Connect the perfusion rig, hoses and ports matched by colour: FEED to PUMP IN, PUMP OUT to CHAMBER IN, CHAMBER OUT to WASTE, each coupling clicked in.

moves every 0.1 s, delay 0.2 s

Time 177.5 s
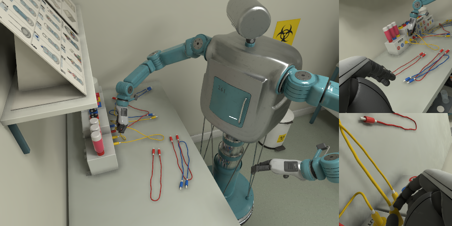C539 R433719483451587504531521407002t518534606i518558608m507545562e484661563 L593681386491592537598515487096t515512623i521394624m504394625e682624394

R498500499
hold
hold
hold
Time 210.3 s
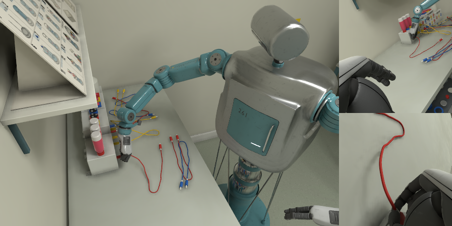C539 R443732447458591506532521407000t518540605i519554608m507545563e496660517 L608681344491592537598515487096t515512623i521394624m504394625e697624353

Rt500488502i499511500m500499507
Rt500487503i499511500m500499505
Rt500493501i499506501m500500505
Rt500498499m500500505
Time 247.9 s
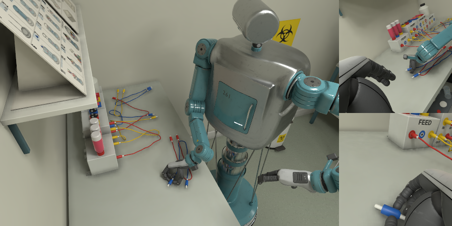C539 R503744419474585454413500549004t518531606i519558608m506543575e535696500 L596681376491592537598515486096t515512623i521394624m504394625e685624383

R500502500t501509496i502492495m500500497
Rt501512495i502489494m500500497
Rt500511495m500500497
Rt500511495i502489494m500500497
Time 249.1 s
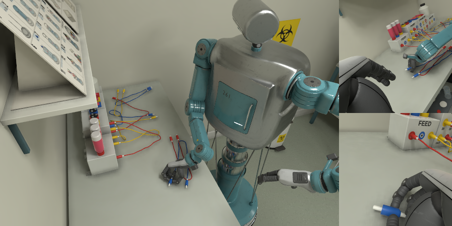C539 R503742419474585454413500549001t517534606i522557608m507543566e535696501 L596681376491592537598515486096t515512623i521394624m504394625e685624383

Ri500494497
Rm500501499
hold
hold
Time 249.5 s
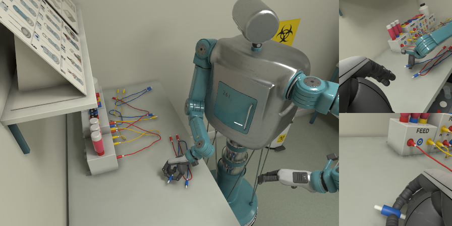C539 R503737419474585454413500549002t518534606i518557609m507544563e534696501 L596681376491592537598515486096t515512623i521394624m504394625e685624383

R494497505500502500500t500505497i502493496
R485492512500505500500t500508496i502491495
R473486522500510499500i502490494e488500510
R463482530499514499500t500509496i501489494e484499512
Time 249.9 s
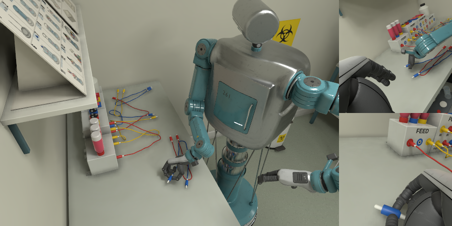C539 R501736420473585454414500551002t518534606i519557608m507545562e533696502 L596681376491592537598515486096t515512623i521394624m504394625e685624383

R457479535499517499500e482499513
R454479537499518499500e483498512
R452483538500518499500t500510495i502489494e483497511
R451489539500518499500t500509495e483496510
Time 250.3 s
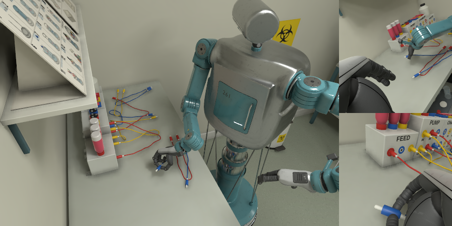C539 R485728433466585459426502567002t517534606i518557608m507545562e526696508 L596681376491592537598515486096t515512623i521394624m504394625e685624383

R451495540499518499500i502490494e483496510
R450500539499518499500e483495509
R453505535499518499500e484494503
R457508527499518500500e485492496
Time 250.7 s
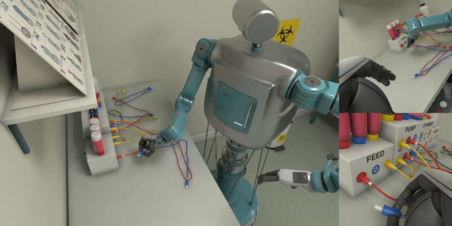C539 R464724450458585468446504584002t517534606i518557608m507545562e519694512 L596681376491592537598515486096t515512623i521394624m504394625e685624383

R464512515500515500500t501511495i503488493
R472515505500511500500t501513493i503486491
R482514499500506500500t501515492i503484490
R489510498500503500500t502517491i504483489
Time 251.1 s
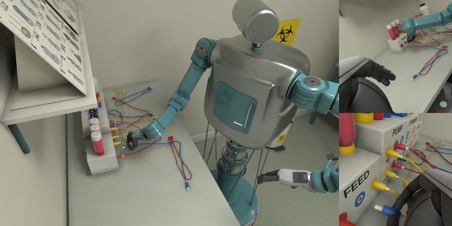C539 R447728459453585478467506594002t517534606i518557608m507545562e514691508 L596681376491592537598515486096t515512623i521394624m504394625e685624383

Rt501516491
R498501499t501512493i502487492m500501499
Rt501509495i502490494
R500500500
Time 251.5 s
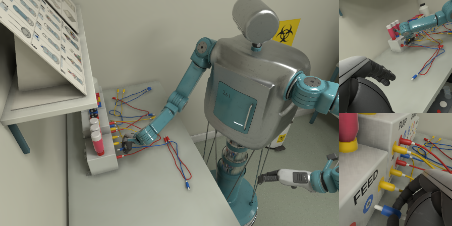C539 R443732459452585480471506596002t516534606i519556608m507545562e512689505 L596681376491592537598515486096t515512623i521394624m504394625e685624383

Rm500500501
hold
hold
R497499499501502498500
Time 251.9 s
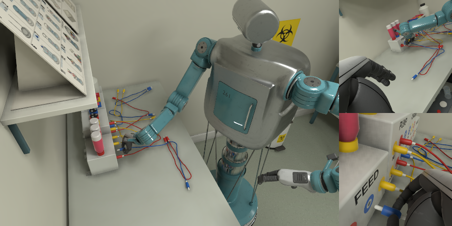C539 R443732459452585480471506595002t517534606i518556608m506546562e513689505 L596681376491592537598515486096t515512623i521394624m504394625e685624383

R494499498501503496500
R495499498501503496500
R498500499
hold
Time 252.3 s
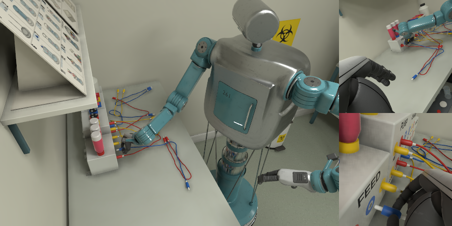C539 R442732459453587482473506596002t517534606i518556608m506546563e511688503 L596681376491592537598515486096t515512623i521394624m504394625e685624383

hold
hold
R499500499
R498500499500500499500
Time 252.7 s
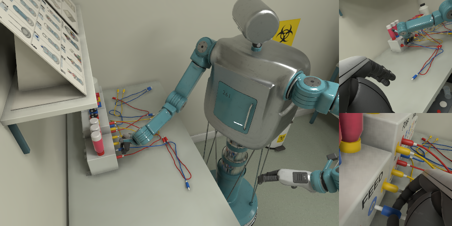C539 R441732458455588483474506597002t517534606i518556608m506546563e511687501 L596681376491592537598515486096t515512623i521394624m504394625e685624383

R497500499
R496500499501500499500
R495499498
R495499498
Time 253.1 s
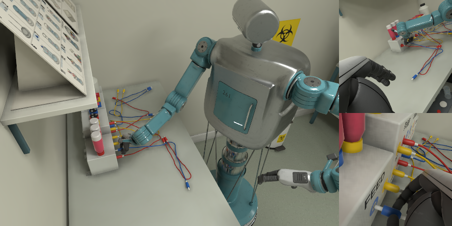C539 R441732458456588483475506597002t517534606i518556608m506546563e510687501 L596681376491592537598515486096t515512623i521394624m504394625e685624383

Rt500510495i502489493
Rt501512494i503487492
Rt501513493i503485491
Rt502515491i504483489
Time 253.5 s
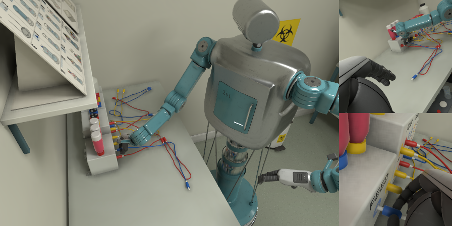C539 R439732458456588484475505597002t516534606i518557608m506546563e509686499 L596681376491592537598515486096t515512623i521394624m504394625e685624383

Rt502517490i504482488
R496500498t504525483i506475480
R494499496t505528480i507473477
R493498495i507472476
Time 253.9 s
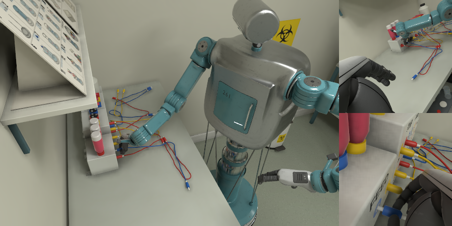C539 R439732458456588484475505597002t515534606i518556608m506546563e509685499 L596681376491592537598515486096t515512623i521394624m504394625e685624383

R492498495
R490497495
R488496494
R486496493499499501500t507527480i507472477
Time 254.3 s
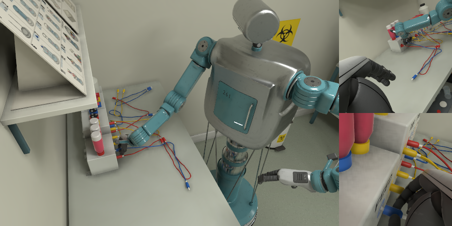C539 R438732457457589484475505597001t514536605i518557608m506546563e508684497 L597681376491592537598515486096t515512623i521394624m504394625e685624383

R486497493
R487497493
hold
R493497496
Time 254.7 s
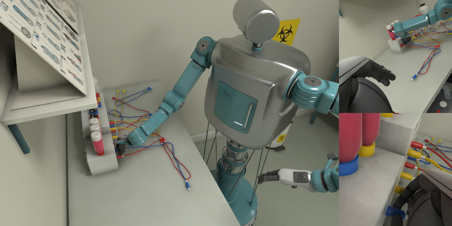C539 R436732456457589484475505597000t512537605i518558609m506546563e507683496 L597681376491592537598515486096t515512623i521394624m504394625e685624383

R497499498
R501500500
R502500501
R502500501
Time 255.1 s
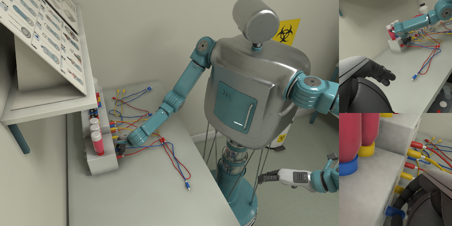C539 R436732456456588483475505597000t513536605i518558609m506546563e508684497 L596681376491592537598515486096t515512623i521394624m504394625e685624383

R502500500
Rt507524483i506474480m500500499
Rt507522485i506476482
Rt507525482i506474479
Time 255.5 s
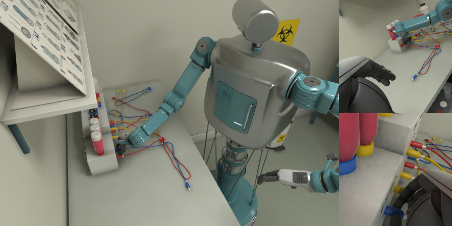C539 R437732456456588483474505597000t514536606i518557609m506546562e508684497 L596681376491592537598515486096t515512623i521394624m504394625e685624383

Rt506521486i505478484
R500500500t502508496i502491496
R498500499t500499500i500500501
Rt500499500i500501500
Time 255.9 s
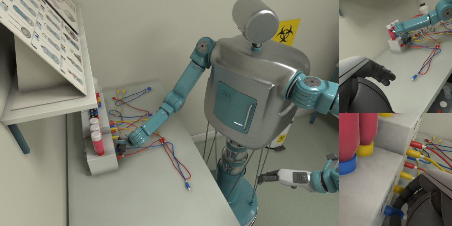C539 R437732456456588483474505597001t514536606i519557609m506546562e508684497 L596681376491592537598515486096t515512623i521394624m504394625e685624383

R500500500t500498500i499501499
R504497501t500497500i499502499
R510493503500499500500t501494500i499506499m500499502
R518487504500495500500t502492500i499508498m500499506
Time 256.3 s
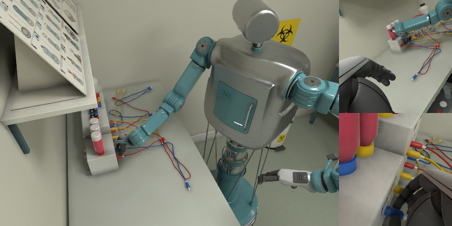C539 R437731457456588483474505596004t514533606i518560609m507546562e508684498 L596681376491592537598515486096t515512623i521394624m504394625e685624383

R525484504500489500500t503496500i500505499
R534485497501482501500i500501500m500500506e512516532
R542489489501475502500m500500506e514515533
R551495479500471501500t501501500i500499500m500500505e517513529
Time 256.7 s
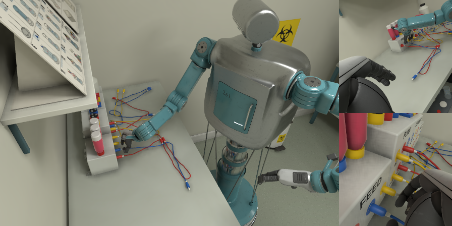C539 R447725457458588477460505592013t516527606i518566608m506544568e513690508 L596681376491592537598515486096t515512623i521394624m504394625e685624383

R556499473500470501500m500499504e517510523
R558501470500470502500e515508519
R559501470500469502500e513507516
R559504470499469501500e511505514
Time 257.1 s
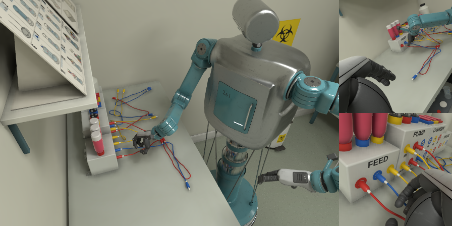C539 R470724446469587462425503567011t517528606i518566608m507543574e519695518 L596681376491592537598515486096t515512623i521394624m504394625e685624383

R558506470499469501500e509503511
R557509470499469501500e507502508
R557511470499469501500e505502505
R555513470498469500500e502501502
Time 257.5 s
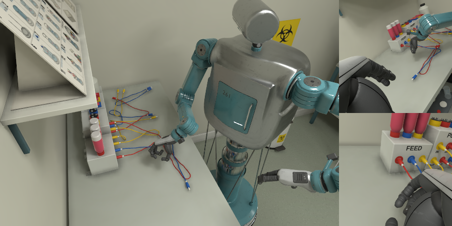C539 R493725435484586452406501533011t517528606i518566608m507543574e522696522 L596681376491592537598515486096t515512623i521394624m504394625e685624383

R551514472498470500500e498500500
R540517477498473500500e495498500
R527520482498477500500e492497500
R513519489499485500500
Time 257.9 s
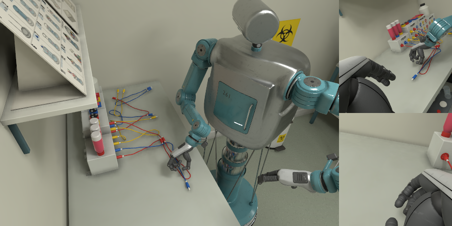C539 R518732422508585448401500485011t517528606i518566608m507543574e523697523 L596681376491592537598515486096t515512623i521394624m504394625e685624383

R503514494500493500500
R500507497500497499500
hold
R499501500
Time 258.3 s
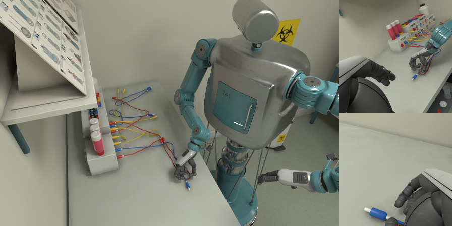C539 R522738419515585449404500471011t517528606i518566608m507543574e522696522 L596681376491592537598515486096t515512623i521394624m504394625e685624383

hold
hold
hold
R499505495
R499511491
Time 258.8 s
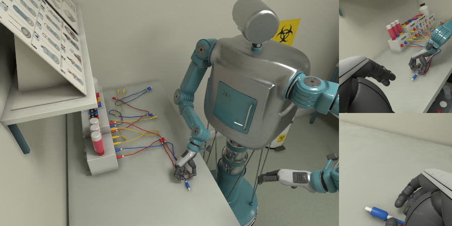C539 R522738419516585449404500471011t517528606i518566608m507543574e521696522 L596681376491592537598515486096t515512623i521394624m504394625e685624383

R501513489
R502512491
R502509493
R501506496
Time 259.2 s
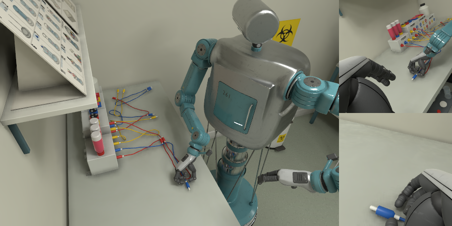C539 R522743415516585449404500471011t517528606i518566608m507543574e523696519 L596681376491592537598515486096t515512623i521394624m504394625e685624383

R501503498
hold
hold
R501502499500499500500t501500501i500499500
